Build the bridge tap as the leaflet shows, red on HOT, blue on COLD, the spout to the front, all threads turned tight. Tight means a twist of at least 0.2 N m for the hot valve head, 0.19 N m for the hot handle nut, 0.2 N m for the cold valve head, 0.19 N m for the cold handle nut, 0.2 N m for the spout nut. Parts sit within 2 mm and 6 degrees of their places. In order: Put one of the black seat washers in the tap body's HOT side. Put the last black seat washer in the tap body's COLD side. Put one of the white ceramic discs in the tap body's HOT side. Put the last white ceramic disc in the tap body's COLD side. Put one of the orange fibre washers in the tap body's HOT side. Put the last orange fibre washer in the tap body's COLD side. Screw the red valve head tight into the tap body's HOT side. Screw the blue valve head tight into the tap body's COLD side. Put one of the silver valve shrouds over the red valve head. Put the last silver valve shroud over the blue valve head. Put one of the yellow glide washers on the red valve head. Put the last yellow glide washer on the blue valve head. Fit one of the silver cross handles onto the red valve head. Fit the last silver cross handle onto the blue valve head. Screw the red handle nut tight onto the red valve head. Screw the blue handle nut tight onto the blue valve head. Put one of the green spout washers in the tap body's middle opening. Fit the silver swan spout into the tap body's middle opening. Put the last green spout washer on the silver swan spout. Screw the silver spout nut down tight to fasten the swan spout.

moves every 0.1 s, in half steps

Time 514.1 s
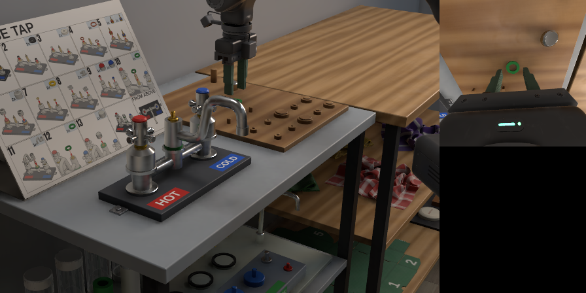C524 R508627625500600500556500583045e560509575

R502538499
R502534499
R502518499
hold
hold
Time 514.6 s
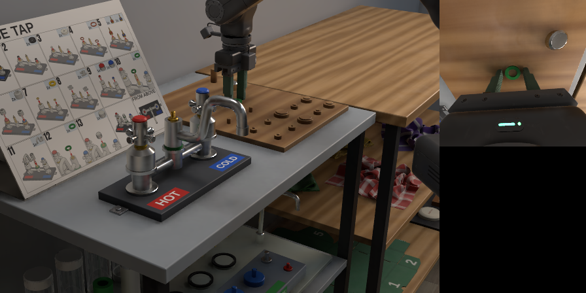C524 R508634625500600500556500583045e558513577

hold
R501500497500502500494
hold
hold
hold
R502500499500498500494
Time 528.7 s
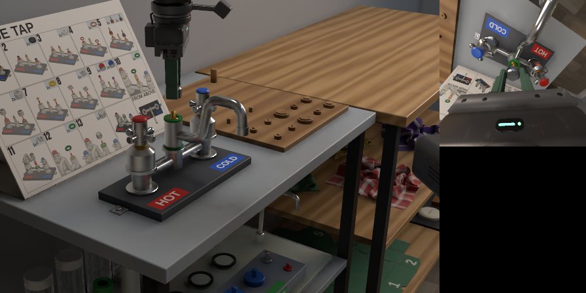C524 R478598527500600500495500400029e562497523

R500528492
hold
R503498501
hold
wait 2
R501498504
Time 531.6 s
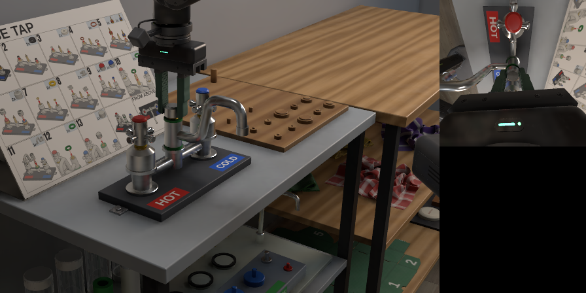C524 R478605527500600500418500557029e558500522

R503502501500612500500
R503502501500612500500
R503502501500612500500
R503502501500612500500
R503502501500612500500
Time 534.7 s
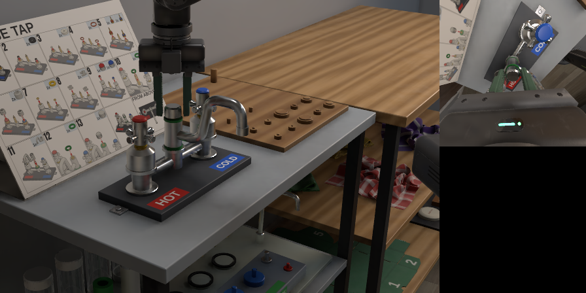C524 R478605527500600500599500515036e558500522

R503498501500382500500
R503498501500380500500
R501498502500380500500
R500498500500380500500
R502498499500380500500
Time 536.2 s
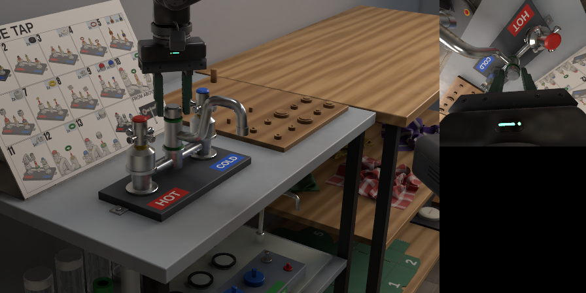C524 R478605527500600500407500464036e558500522

R503498501500430500500
hold
hold
hold
hold
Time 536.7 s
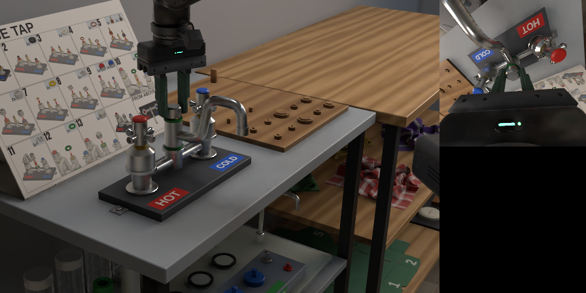C524 R478605527500600500416500446030e558500522

R503500501500508500500
R503500501500550500500
R503500501500594500500
R503500501500614500500
R503500501500618500500
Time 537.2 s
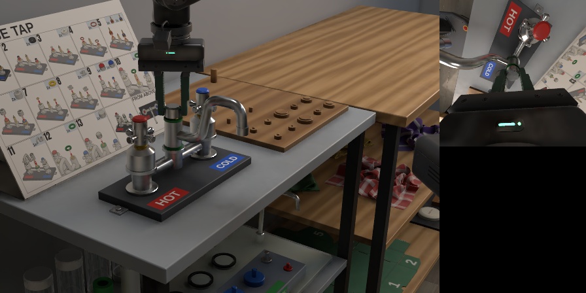C524 R478605527500600500401500512030e558500522

R503500501500620500500
R503500501500620500500
R503500501500620500500
R503500501500620500500
R503500501500620500500
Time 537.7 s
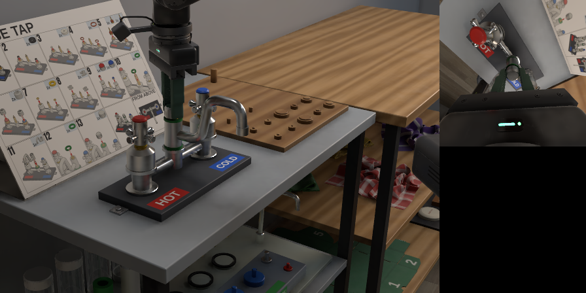C524 R478605527500600500469500595030e558500522

R503500501500620500500
R501500502500620500500
R501500502500618500500
R501500502500618500500
R501500502500620500500
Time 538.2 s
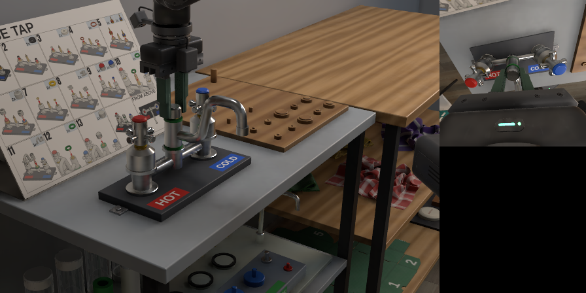C524 R478605527500600499572500570030e558500522

R503500501500620500500
R503500501500620500500
R503500501500620500500
R503500501500620500500
R503500501500618500500
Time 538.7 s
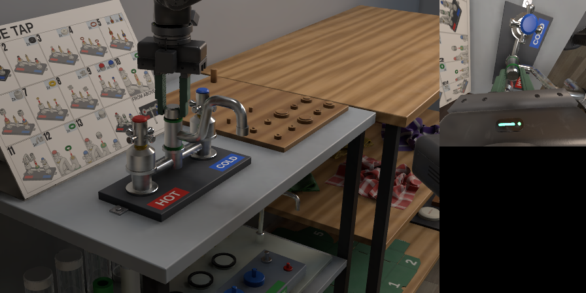C524 R478605527500600500597500475030e558500522

R503500501500618500500
R503500501500620500500
R503500501500612500510
R503500501500570500507
hold
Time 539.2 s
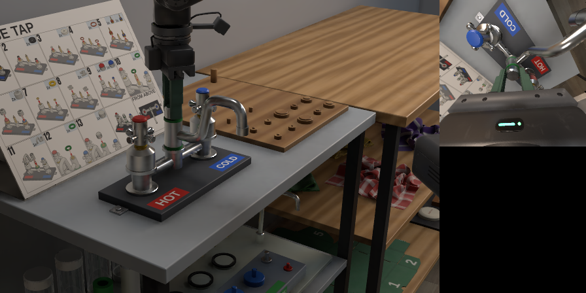C524 R478605527500600500534500406030e558500522

R503500501500504500500
hold
hold
hold
hold
R503498501500450500500
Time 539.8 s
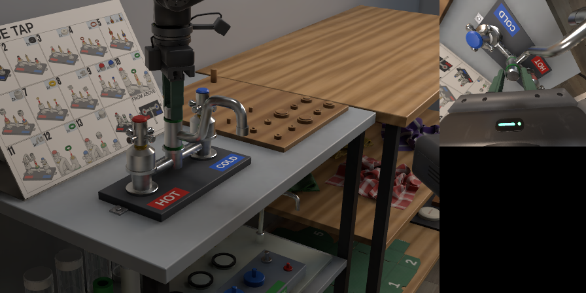C524 R478605527500600500537500407037e558500522

R503498501500400500500
R501498502500382500500
R501498502500380500500
R503498501500380500500
R502498499500382500500
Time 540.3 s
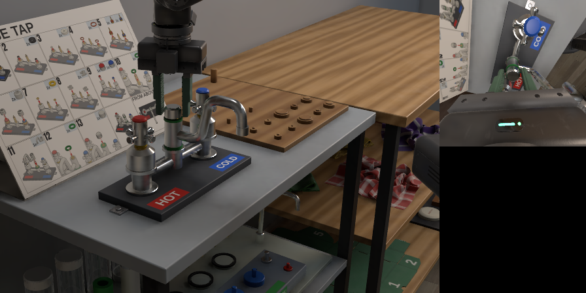C524 R478605527500600500600500492037e558500522

R502498499500382500500
R503500501500380500500
R503498501500380500500
R503498501500380500500
R500498500500380500500
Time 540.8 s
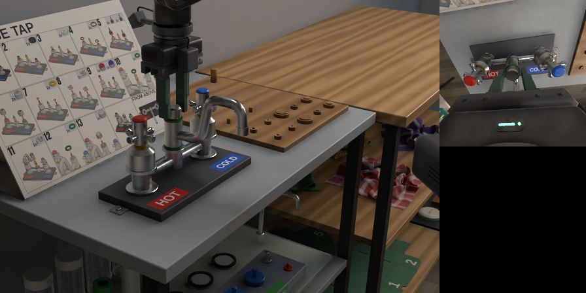C524 R478605527500600500550500587037e558499522

R501500502500382500500
R503500501500382500500
R503498501500380500500
R502498499500380500500
R502498499500380500500
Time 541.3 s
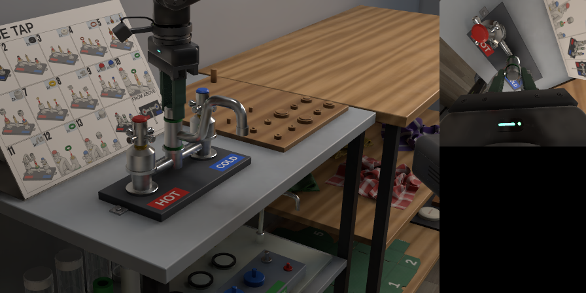C524 R478605527500600500444501583037e558500522

R503498501501380502500
R501498502501382502500
R501498502500382500500
R502500499500380500500
R503500501500380500500
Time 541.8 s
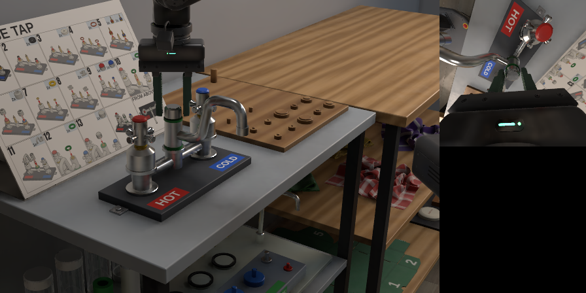C524 R478605527500600500401500485037e558500522

R503498501500390500464
R501498502500432500500
R502498499501474502500
hold
R503498501500508500500
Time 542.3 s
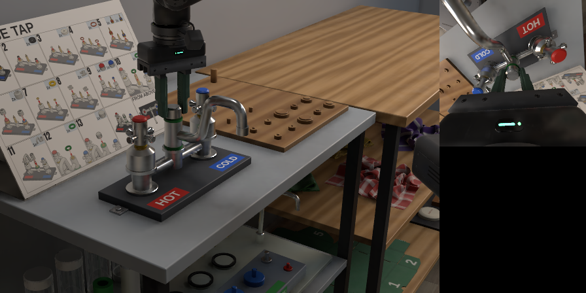C524 R478605527500600500416500445029e558500522

R503500501500552500500
R503500501500596500500
R503500501500616500500
R503500501500618500500
R502500499500618500500
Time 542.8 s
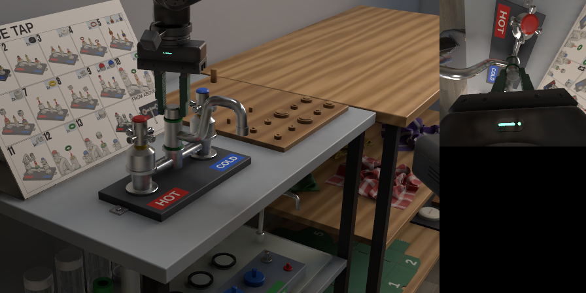C524 R478605527500600500406500534029e558500522

R502500499500620500500
R502500499500620500500
R501500502500620500500
R501500502500620500500
R501500502501620502500
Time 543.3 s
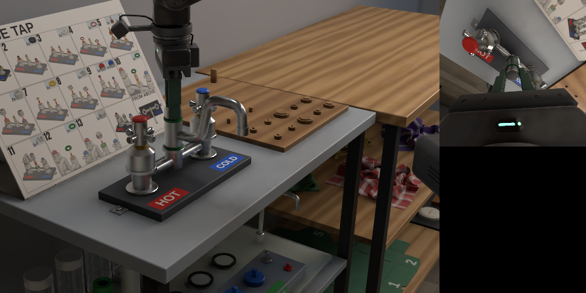C524 R478605527500600500491500600029e558500522

R501500502501618502500
R501500502500618500500
R501500502500620500500
R501500502500620500500
R501500502500620500500
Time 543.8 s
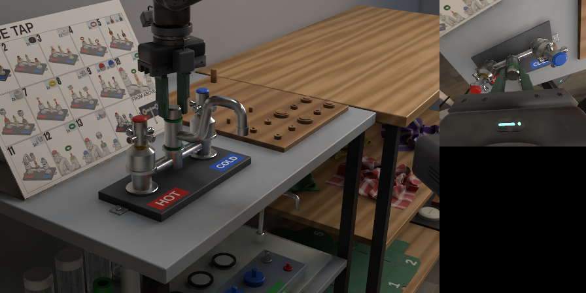C524 R478605527500600500586500552029e558500522

R501500502500620500500
R501500502500620500500
R501500504500620500500
R503500503500618500500
R503500503500618500500
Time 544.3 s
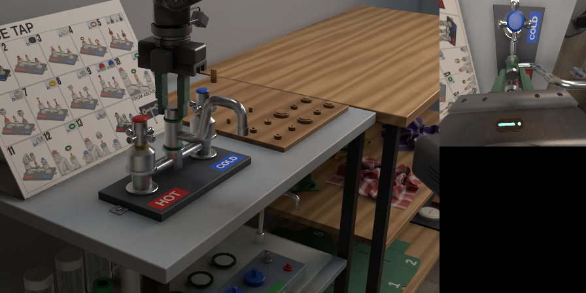C524 R478605527500600500584500445029e558500522

R503500503500620500500
R503500503500612500510
R503500501500570500507
hold
R503500501500504500500
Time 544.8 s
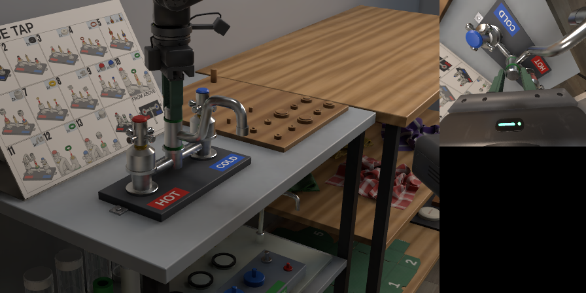C524 R478605527500600500533500406039e558500522

hold
R503498501
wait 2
R503498501500450500500
R503498501500400500500
R503498501500382500500
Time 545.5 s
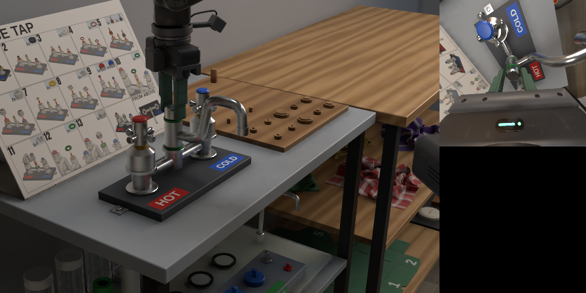C524 R478605527500600500556500417036e558500522

R500498500500380500500
R500500500500380500500
R503500501500380500500
R503498501500382500500
R503498501500382500500
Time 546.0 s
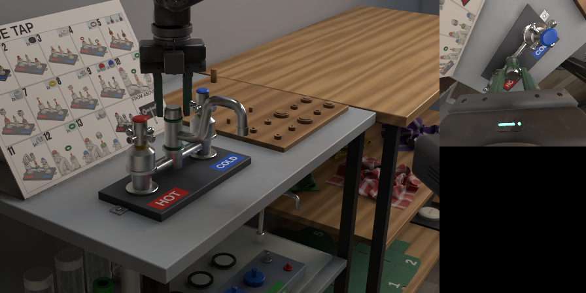C524 R478605527500600500597500525036e558500522

R502498499500380500500
R502498499500380500500
R501498502500380500500
R501500502500380500500
R503500501500382500500
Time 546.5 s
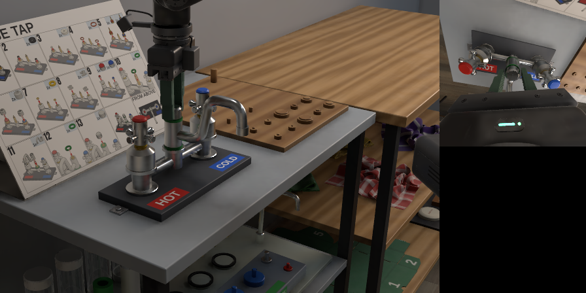C524 R478605527500600500518500598036e558500522

R503498501500382500500
R503498501500380500500
R503498501500380500500
R502500499500382500500
R502500499500382500500
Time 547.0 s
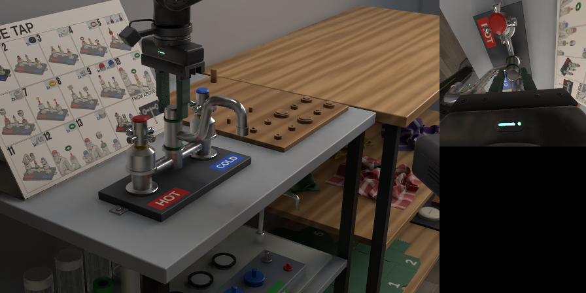C524 R478605527500600500420500559036e558500522

R501498502500380500500
R501498502500380500500
R503498501500380500500
R502498499500388500464
R502498499501432502500
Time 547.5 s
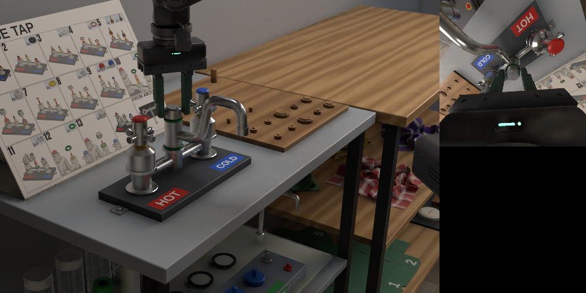C524 R478605527501600500411501455036e558500522

R503500501501476502500
hold
hold
hold
R503498501499508498500
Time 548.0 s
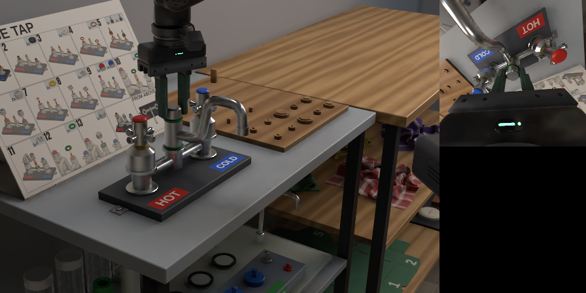C524 R478605527500600500416500445029e558500522

R503498501500550500500
R503498501500596500500
R503498501500616500500
R503498501500618500500
R503498501500618500500
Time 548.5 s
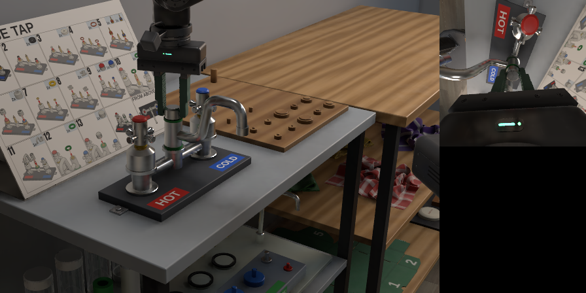C524 R478605527500600500406500534029e558500522

R503498501500620500500
R503498501500620500500
R503498501500620500500
R503498501500620500500
R503500501500620500500
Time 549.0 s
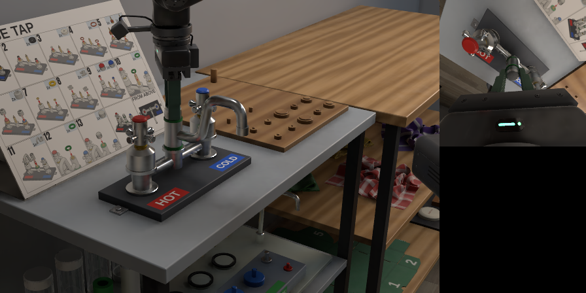C524 R478606527500600500491500600029e558500522

R503500501500620500500
R503500501500618500500
R503500501500618500500
R503500501500620500500
R503500501500620500500
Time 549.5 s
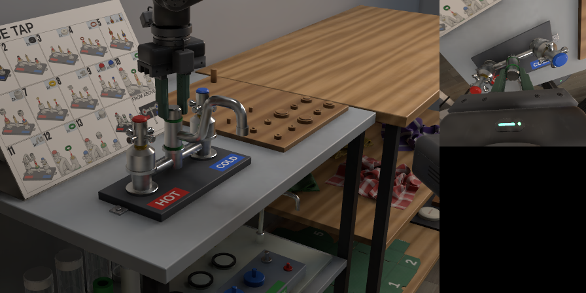C524 R478606527500600500586500552029e558500522

R503500501500620500500
R503500501500620500500
R503500501500620500500
R503500501500618500500
R503500501500618500500
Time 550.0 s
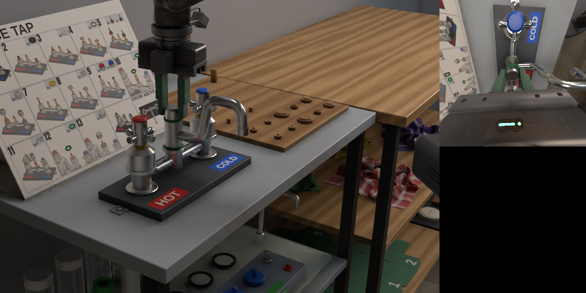C524 R478606527500600500589500455029e558500522

R503500501500620500500
R503500501500612500510
R503500501500570500507
hold
R503498501500504500500
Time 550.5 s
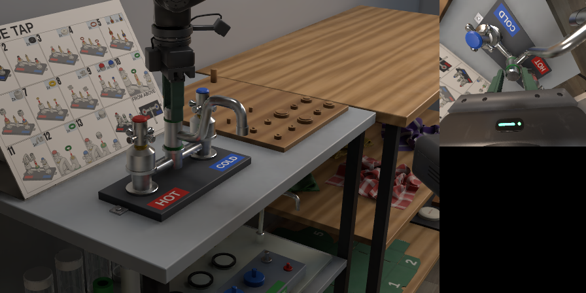C524 R478606527500600500533500406037e558500522

hold
hold
hold
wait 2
R501500502500450500500
R501500502500400500500
